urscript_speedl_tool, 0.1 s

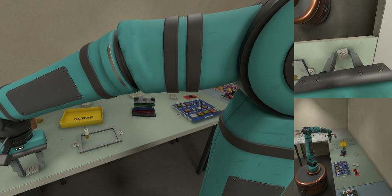R -340 418 285, 0 100 0, -81 0 -59, 43. Base. Camera 436, 4 44 90, 100 -8 0

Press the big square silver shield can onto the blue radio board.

speedl(in_tool([0.002, -0.008, 0.001, 0.00, 0.00, 0.00]), a=5)
rq_move(248)
set_base([0.000, 0.000, 0.00])
